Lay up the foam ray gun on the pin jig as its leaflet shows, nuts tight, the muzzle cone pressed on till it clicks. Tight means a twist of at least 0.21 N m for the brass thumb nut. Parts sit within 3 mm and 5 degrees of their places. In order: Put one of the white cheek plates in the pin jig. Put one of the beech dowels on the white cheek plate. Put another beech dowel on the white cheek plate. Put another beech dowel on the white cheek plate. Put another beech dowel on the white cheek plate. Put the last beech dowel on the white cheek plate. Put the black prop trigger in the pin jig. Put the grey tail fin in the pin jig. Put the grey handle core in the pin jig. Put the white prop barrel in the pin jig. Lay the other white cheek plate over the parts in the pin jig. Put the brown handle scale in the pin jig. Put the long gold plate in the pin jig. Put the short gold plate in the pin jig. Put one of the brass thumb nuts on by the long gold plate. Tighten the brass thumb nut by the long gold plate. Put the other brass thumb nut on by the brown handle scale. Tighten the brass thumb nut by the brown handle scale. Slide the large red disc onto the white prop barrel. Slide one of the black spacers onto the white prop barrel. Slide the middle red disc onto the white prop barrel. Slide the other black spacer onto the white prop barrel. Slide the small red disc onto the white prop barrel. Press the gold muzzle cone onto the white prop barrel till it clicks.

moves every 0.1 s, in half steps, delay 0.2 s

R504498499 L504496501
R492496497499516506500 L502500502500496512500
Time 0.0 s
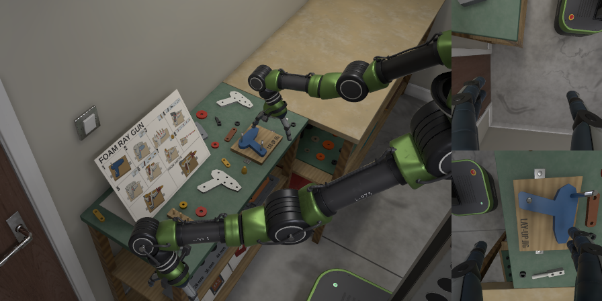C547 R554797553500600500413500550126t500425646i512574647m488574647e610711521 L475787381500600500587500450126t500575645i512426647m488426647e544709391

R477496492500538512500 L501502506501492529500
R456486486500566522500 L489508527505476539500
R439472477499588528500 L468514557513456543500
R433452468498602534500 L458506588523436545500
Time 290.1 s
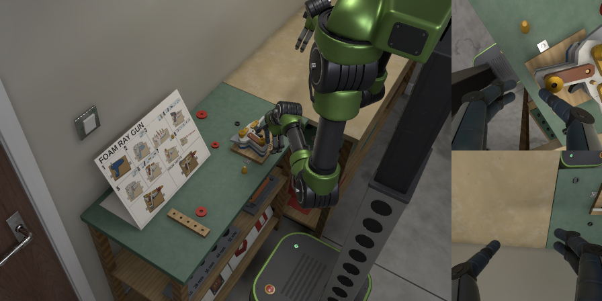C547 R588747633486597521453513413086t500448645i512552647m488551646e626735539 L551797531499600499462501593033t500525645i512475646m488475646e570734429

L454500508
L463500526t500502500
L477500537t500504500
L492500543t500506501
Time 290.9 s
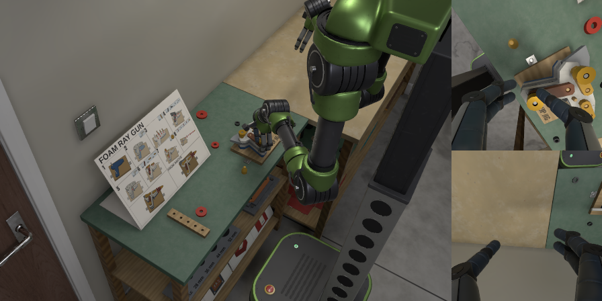C547 R587747632486597522453513413086t500448645i512552647m488551646e626735539 L543798537499600499461501592036t500528646i512475646m488475646e569735437

L544498491t500499500
L537500476t500498500
L523500463t500497500
L513500460t500497500
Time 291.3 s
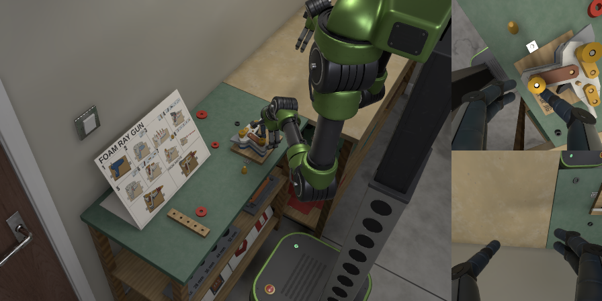C547 R588747633486597521453513413086t500448645i512552647m488551646e626735539 L550798537499600499462501592038t500530646i512475646m488475646e569735436

L506500467t500495499
Lt500494499
Lt500495499
Lt500497499
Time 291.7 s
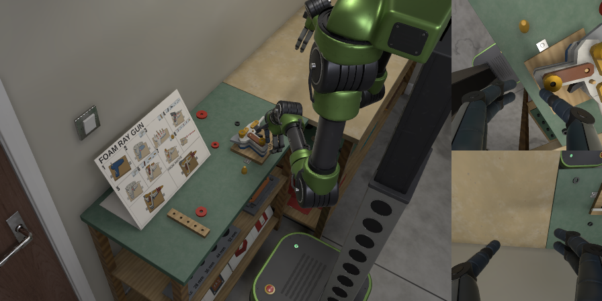C547 R588747633486597521453513413086t500448645i512552647m488551646e626735539 L552798532499600499462501593035t500527646i512475646m488475646e569735431

hold
hold
L509500493
L515500495t500501500
L514500515t500502501
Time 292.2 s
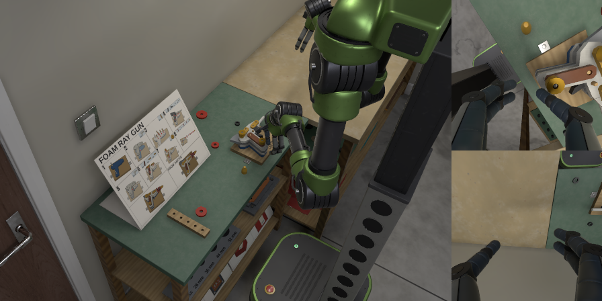C547 R588747633486597521453513413086t500448645i512552647m488551646e626735539 L552798532499600499462501592032t500524645i512475646m488475646e569734431

L502498537
L485498550
L469498547
L454500533
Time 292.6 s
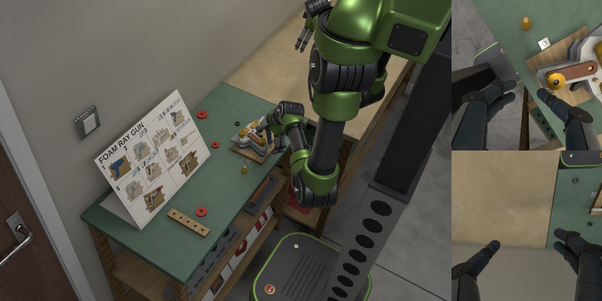C547 R587747632486597522453513413086t500448645i512552647m488551646e626735539 L553798535499600499462501592034t500526646i512475646m488475646e569735435

L447500515
L461500501
L480498497
hold
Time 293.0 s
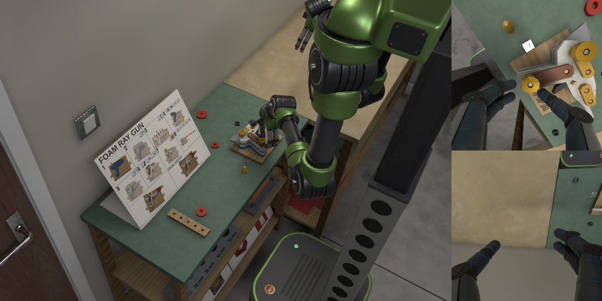C547 R587747633486597521453513413086t500448645i512552647m488551646e626735539 L546798541500600499462501592034t500526646i512475646m488475646e568735441

hold
hold
hold
L504498490
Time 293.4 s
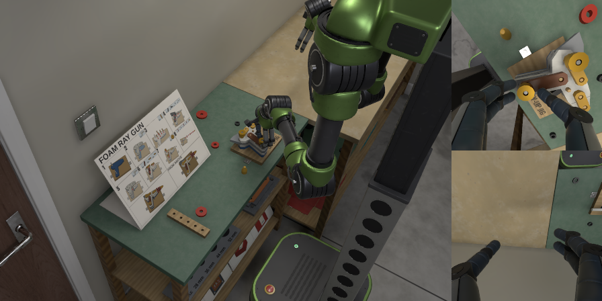C547 R588747633486597522453513413086t500448645i512552647m488551646e626735539 L544798541500600499462501592034t500526646i512475646m488475646e568735441

L509496483
L521498483
L533498487
L538500482
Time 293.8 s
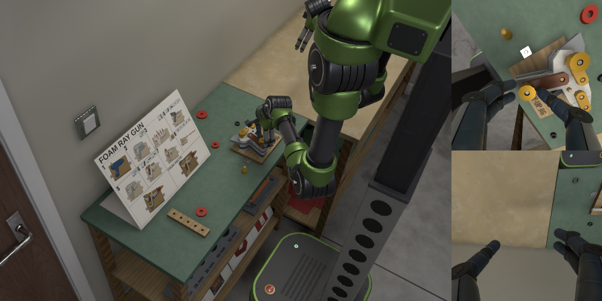C547 R588747633486597521453513413086t500448645i512552647m488551646e626735539 L545798539499600499462501592034t500526646i512475646m488475646e569735439

L535500474
L527500462
L516500454t500495499
L496500451
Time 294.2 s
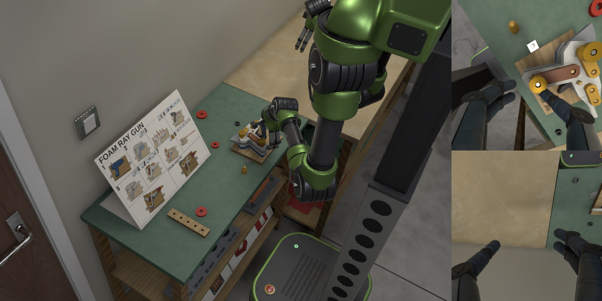C547 R588747633486597521453513413086t500448645i512552647m488551646e626735539 L550798537499600499462501592038t500529646i512475646m488475646e569735435

L479500456t500495498
L463500469t500497499
L453502488
L456500509t500501500
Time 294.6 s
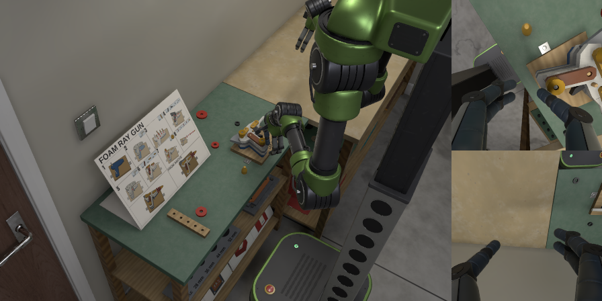C547 R588747633486597521453513413086t500448645i512552647m488551646e626735539 L550798530499600499462501593032t500524645i512475646m488475646e570734429

L465500526t500503501
L479500537t500504501
L493498541t500506502
L511498543t500507502
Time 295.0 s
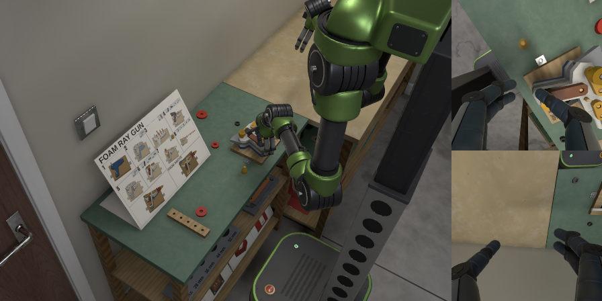C547 R587747632486597522453513413086t500448645i512552647m488551646e626735539 L543798531500600499462501592029t500521644i512475646m488475646e571735433

L526498539t500507502
L540500525t500505501
L547498510
L544498491
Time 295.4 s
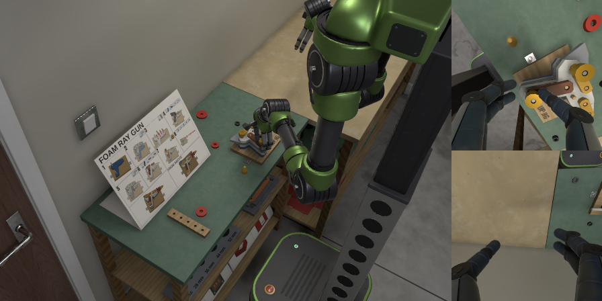C547 R587747633486597522453513413086t500448645i512552647m488551646e626735539 L543798538499600499461501592037t500529646i512475646m488475646e569735438

L537500476t500498499
L525500464t500496499
L512500455
L496500453t500495499
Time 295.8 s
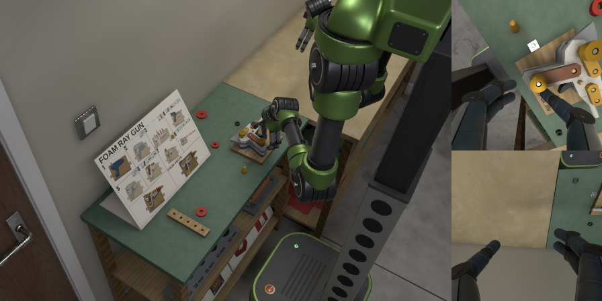C547 R588747633486597521453513413086t500448645i512552647m488551646e626735539 L551798537499600499462501592039t500530646i512475646m488475646e569735435

L479500456t500494499
L461500467
L452502485t500499500
L454502508
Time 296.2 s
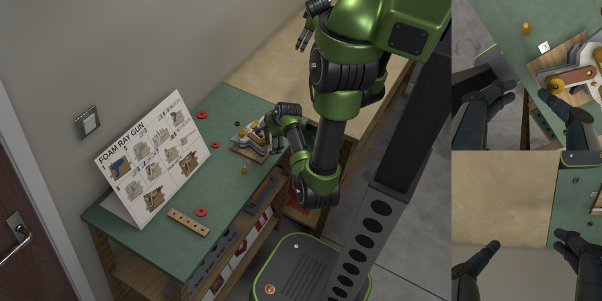C547 R588747633486597521453513413086t500448645i512552647m488551646e626735539 L550798530499600499462501593032t500524645i512475646m488475646e570734429

L463500524t500502500
L479500537t500505501
L491498541t500506501
L492498535t500507502
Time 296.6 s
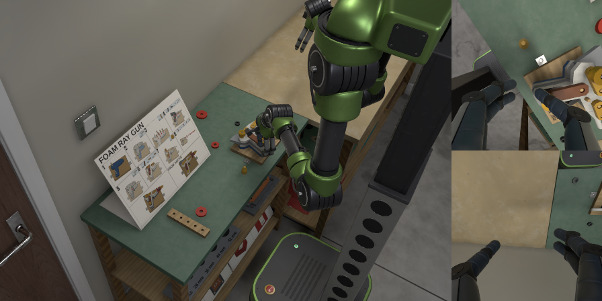C547 R587747632486597522453513413086t500448645i512552647m488551646e626735539 L543798531500600499462501592029t500521644i512475646m488475646e571735433

L491498529t500507502
L507498528t500505501
L523498532t500501500
L524498525t500499499
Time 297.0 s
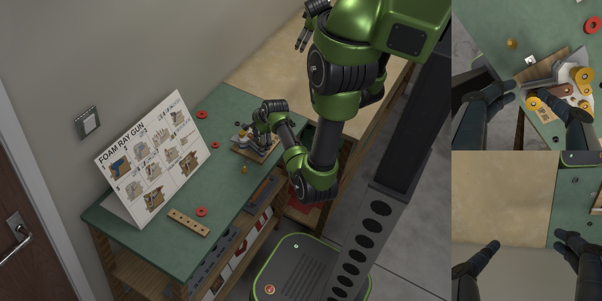C547 R587747633486597521453513413086t500448645i512552647m488551646e626735539 L541798537500600499462501592036t500528646i512475646m488475646e569735438

Lt500498499
Lt500498500
hold
hold
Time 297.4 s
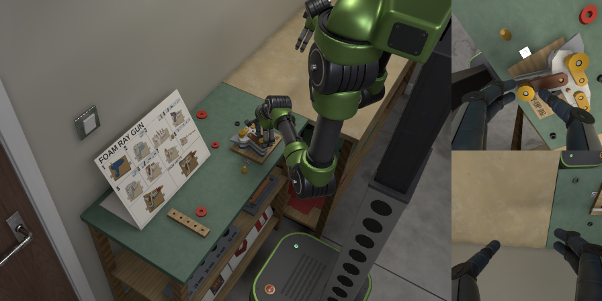C547 R588747633486597521453513413086t500448645i512552647m488551646e626735539 L544798541499600499462501592035t500527645i512475646m488475646e568735441

hold
Lt500498499i500501500m500501500
Lt500493498i500505499m500504499
L500498498500478500500t500497500i500501500m500501500
L501500496500440500500t500494499i500504499m500504499
L499500496500404500500t500503501i500499501m500500501
L498500498500384500500
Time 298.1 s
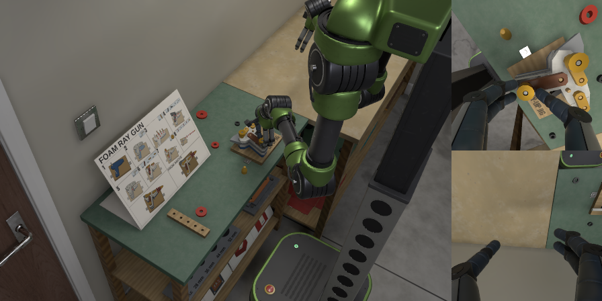C547 R588747633486597521453513413086t500448645i512552647m488551646e626735539 L544798540500600499456501590028t500522645i512478646m488477646e568735441

L498498498502378500500t500504501
L498496498502376502500i500499500
L498498498500376502500t500501500
L501498496500376500500
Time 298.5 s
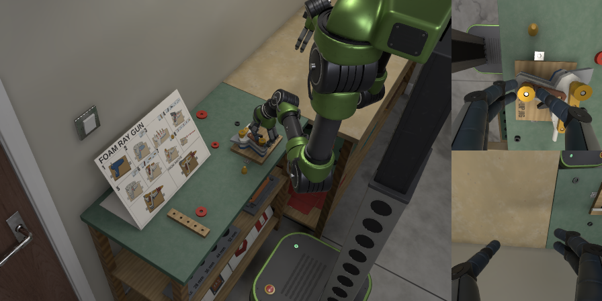C547 R588747633486597521453513413086t500448645i512552647m488551646e626735539 L544798540502600499410502543031t500525646i512477647m488477647e567735448

L501498496500376500500
L501498494498376500500t500499500
L501498494498398500500
L501498496498438500500
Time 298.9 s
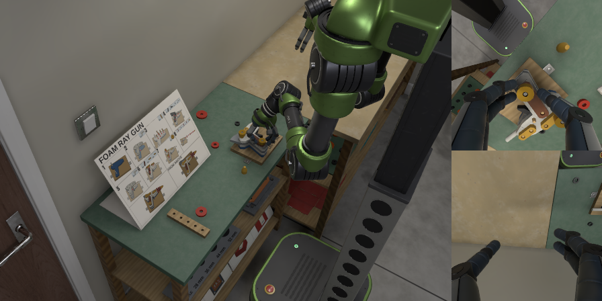C547 R588747633486597521453513413086t500448645i512552647m488551646e626735539 L544798540502600501404502472032t500525645i512477647m488477647e567734460

L501498496498472500500
hold
hold
hold
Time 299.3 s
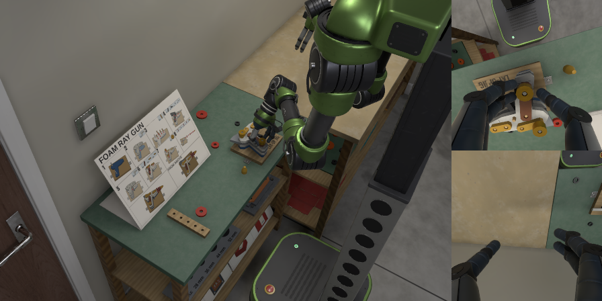C547 R588747633486597521453513413086t500448645i512552647m488551646e626735539 L544798539501600501421501439031t500524646i512477647m488477647e566733464

Lt500496500i500505500m500505500
Lt500495500m500506500
Lt500495500i500505500m500506500
Lt500495500i500505500m500500499
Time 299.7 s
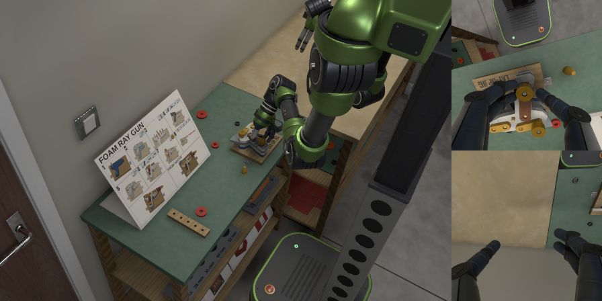C547 R588747633486597521453513413086t500448645i512552647m488551646e626735539 L544798539501600500421501439025t500521646i512480647m488479647e566733464

Lt500495500i500505500m500500499
Lt500499500i500501500m500502499
Lt500495498i500505498m500508498
Lt500490495i500509496m500512496
L500500498500506500500t500488495i500511496m500513496
L500498498500530500500t500488495i500511496m500513496
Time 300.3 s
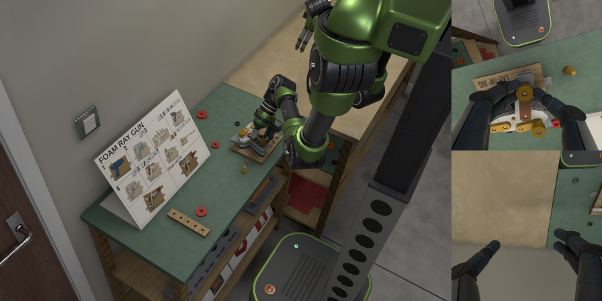C547 R588747633486597521453513413086t500448645i512552647m488551646e626735539 L544798539501600500421501439019t500517645i512482647m488480647e566733464

L498498500500552500500t500488495
L498498500500548500500t500487495
Lm500513496
L500498498i500511496
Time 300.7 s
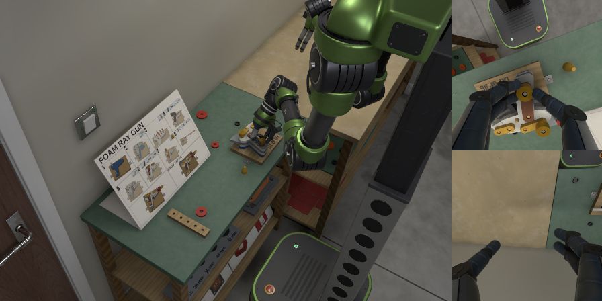C547 R588747633486597521453513413086t500448645i512552647m488551646e626735539 L544798540502600500411502454018t500517645i512483646m488481646e566734462

hold
hold
L500498500502544500500
L500498500502588500500
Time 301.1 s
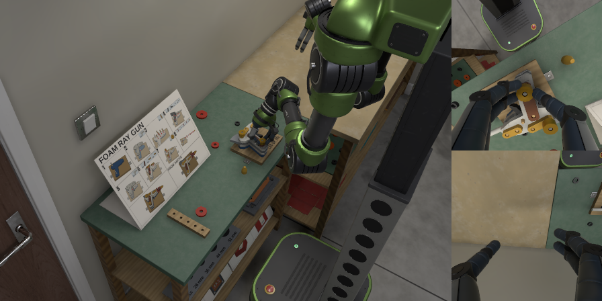C547 R588747633486597521453513413086t500448645i512552647m488551646e626735539 L544798540502600500408502461018t500517645i512483646m488481646e566734461

L500498502502620500500
L502498502502630502500
L502498502502632502500
L504498501502632502500
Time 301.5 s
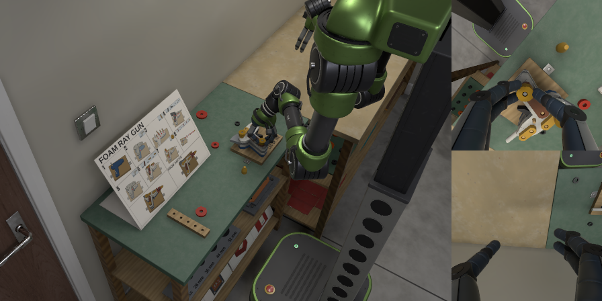C547 R587747633486597521453513413086t500448645i512552647m488551646e626735539 L543798540502600499401502510017t500517645i512484646m488481646e567735451

L506498501502628502500
L506498501502620500500
L504498501504588501500
L504498501504550501500
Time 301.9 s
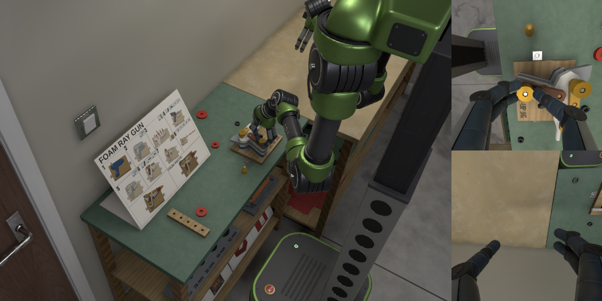C547 R587747633486597521453513413086t500448645i512552647m488551646e626735539 L544798540500600497436502577018t500517645i512484646m488482646e568735442

hold
hold
hold
hold
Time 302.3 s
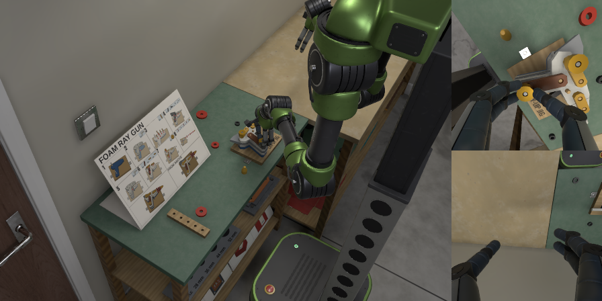C547 R588747632486597522453513413086t500448645i512552647m488551646e626735539 L544798541499600499462500592018t500517645i512484646m488481646e568735441

Lt500491497i500506498m500507498
Lt500499500i500501500m500501500
Lt500501500i500499500m500499500
Lt500503500i500498500m500498500
Lt500504500i500497500m500497500
Lt500504500i500497500m500496500
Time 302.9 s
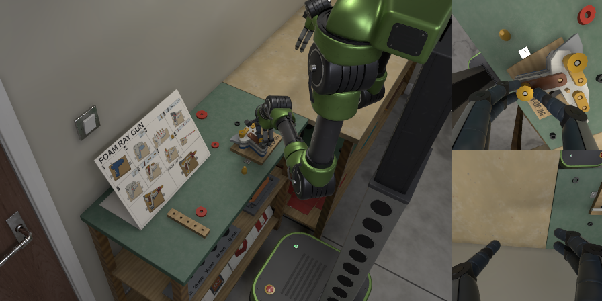C547 R588747633486597522453513413086t500448645i512552647m488551646e626735539 L544798541499600499462500593022t500519645i512482647m488479647e569735440

Li500497500m500498500
hold
L501500496t500501500i500498500
Lt500501500
L501500496500486500500
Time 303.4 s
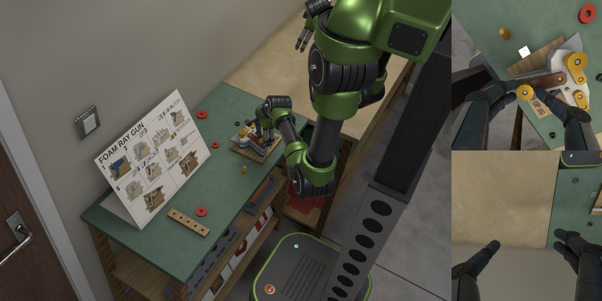C547 R588747633486597521453513413086t500448645i512552647m488551646e626735539 L544798541499600499462500592029t500523645i512478647m488476647e568735441

L501500496500452500500t500501500
L499500496500418498500
L498498498500398500500
L498498498500390500500
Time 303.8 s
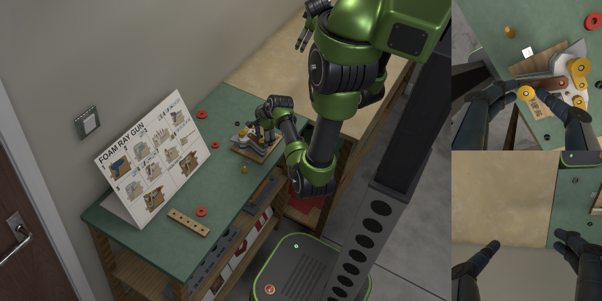C547 R588747633486597521453513413086t500448645i512552647m488551646e626735539 L544798540500600499442501582031t500524645i512477647m488476647e568735442

L498498498500388500500
L498498498500388500500
L499498496500388502500
L501498496500388502500
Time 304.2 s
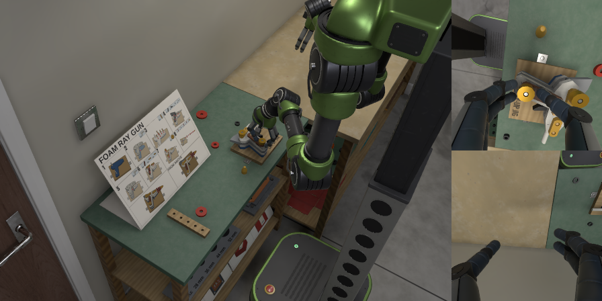C547 R588747633486597521453513413086t500448645i512552647m488551646e626735539 L544798540502600499404502529031t500524645i512477647m488476647e567735449

L501498496500388500500
L501498496500402500500
L501498496498436500500
hold
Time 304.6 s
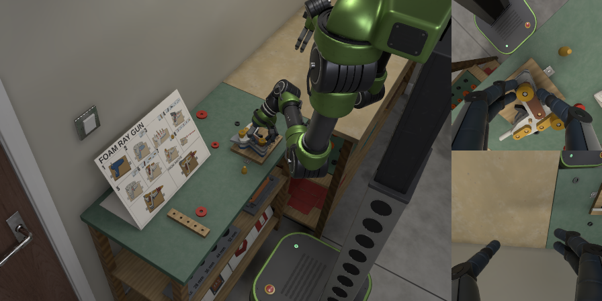C547 R588747633486597521453513413086t500448645i512552647m488551646e626735539 L544798540502600501406502466031t500524645i512477647m488476647e567734459

hold
hold
hold
Lt500495500i500506500m500506500
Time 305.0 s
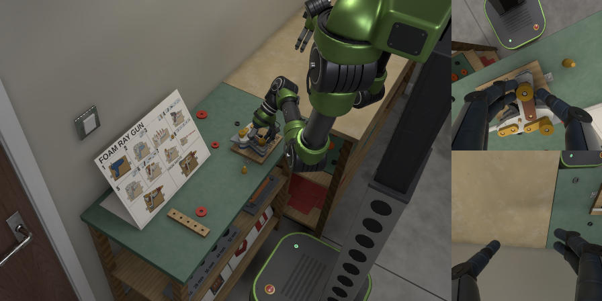C547 R588747633486597521453513413086t500448645i512552647m488551646e626735539 L543798540501600500411501454031t500524645i512477647m488476647e566733462

hold
Lt500495500i500506500m500506500
Lt500495500i500506499m500500499
Lt500495500i500501499
Lt500499500i500502499m500504499
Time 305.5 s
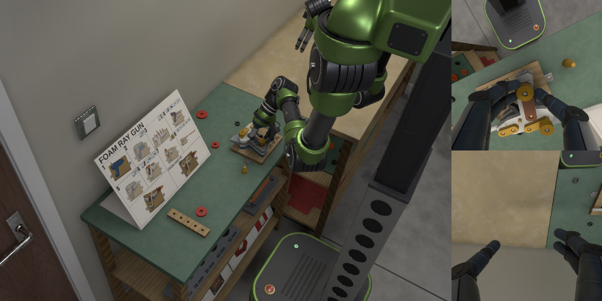C547 R588747633486597521453513413086t500448645i512552647m488551646e626735539 L544798540502600500411501454021t500519645i512482647m488480648e566733462

Lt500494498i500507498m500510498
Lt500491496i500511497m500513497
L500500498500510500500t500490495
L500500498500538500500t500489495i500511496m500512496
L498498498502554500500
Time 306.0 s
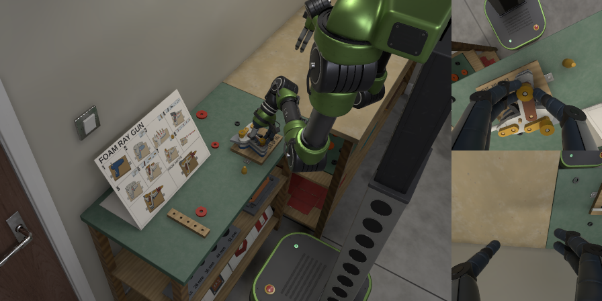C547 R588747633486597521453513413086t500448645i512552647m488551646e626735539 L544798540502600500411501455018t500517645i512484647m488481647e566734462

L498498498502544500500
Lt500488495
Lt500487495i500511496m500513496
hold
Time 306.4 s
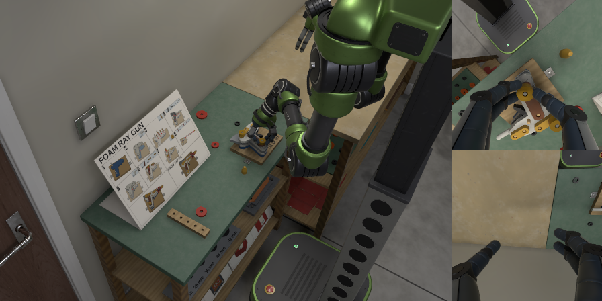C547 R588747633486597521453513413086t500448645i512552647m488551646e626735539 L544798540502600500402502478018t500517645i512484647m488481647e567734458

hold
L500498498500538502500
L500498500500576502500
L500498500500606502500
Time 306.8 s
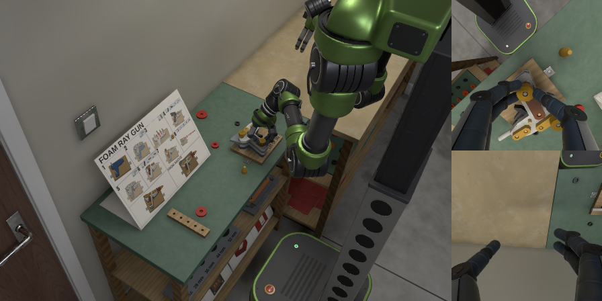C547 R588747633486597521453513413086t500448645i512552647m488551646e626735539 L544798540502600500401502483017t500517645i512484647m488481647e567734457

L502498500500614500500
L502500500502618500500
L504500501502618500500
L504498501502618500500
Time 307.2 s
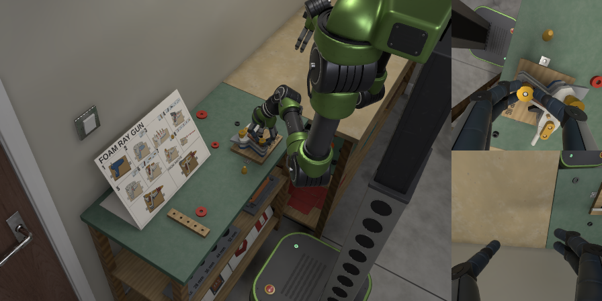C547 R587747633486597521453513413086t500448645i512552647m488551646e626735539 L543798540501600498411502546017t500517645i512484646m488482647e567735448

L504498503504612501500
L504498503504578501500
L506498503504542501500
L506498501
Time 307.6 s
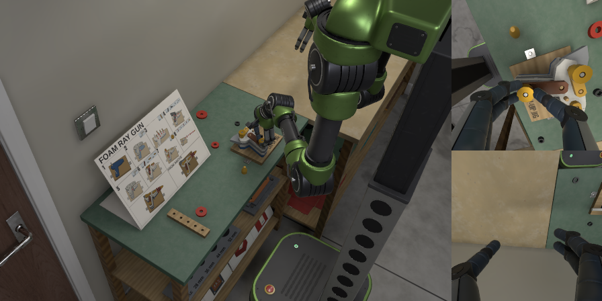C547 R587747633486597521453513413086t500448645i512552647m488551646e626735539 L543798540500600498455502589017t500518645i512484646m488482647e568735441

hold
hold
hold
Lt500493497i500505498m500506498
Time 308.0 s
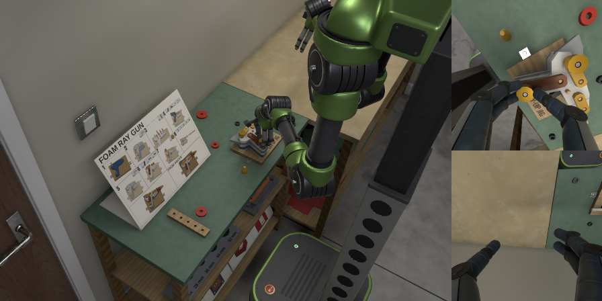C547 R587747633486597521453513413086t500448645i512552647m488551646e626735539 L543798541499600499461501592017t500518645i512485646m488482647e568735441

Lt500501500i500501500m500501500
Lt500502500i500499500m500499500
Lt500502500i500498500m500497500
Lt500503500i500497500m500496500
Lt500504500i500495499m500495499
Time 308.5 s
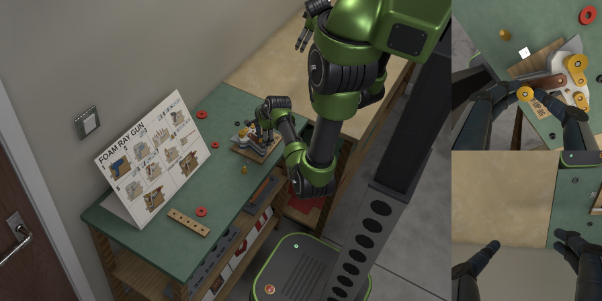C547 R588747633486597522453513413086t500448645i512552647m488551646e626735539 L544798541499600499462500592021t500520645i512482647m488481647e569735441

Li500495499m500497499
Li500495500m500499500
L501500496500480500500i500498500
L501500496500446500500
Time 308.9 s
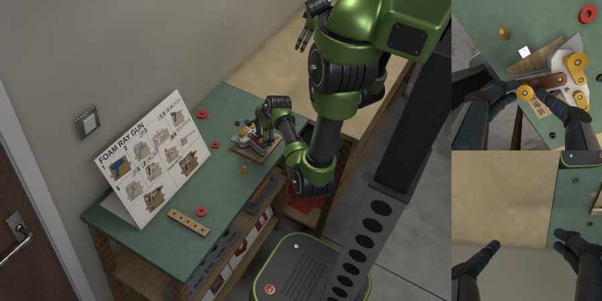C547 R588747633486597521453513413086t500448645i512552647m488551646e626735539 L544798541499600499462501592030t500524645i512477646m488476646e568735441

L499500496500414500500i500501500
L499498496500396500500
L499498496500390500500
L498498498500388500500t500501501
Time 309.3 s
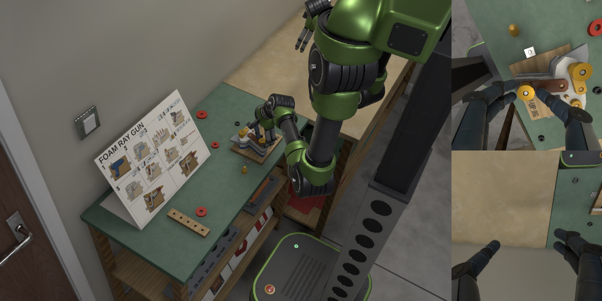C547 R588747633486597522453513413086t500448645i512552647m488551646e626735539 L544799540500600498434501575031t500524645i512476646m488476647e568735443

L498498498500388500500
L500498498500388502500
L501498496500388502500
L501498496500388500500
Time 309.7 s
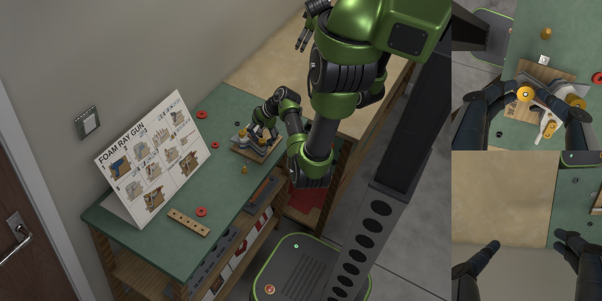C547 R588747633486597521453513413086t500448645i512552647m488551646e626735539 L543798540502600500402502519031t500525646i512476646m488476647e567735452

L501498496500408500500
L501498496498442500500
hold
hold
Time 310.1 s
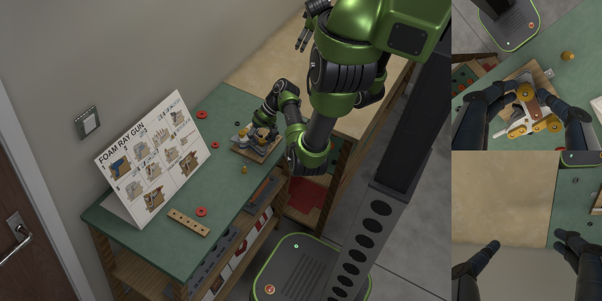C547 R588747633486597521453513413086t500448645i512552647m488551646e626735539 L544798540501600501409502459032t500525646i512477646m488476647e566734461

L501498496500500500500
hold
hold
L500500498t500495500i500504501m500505500
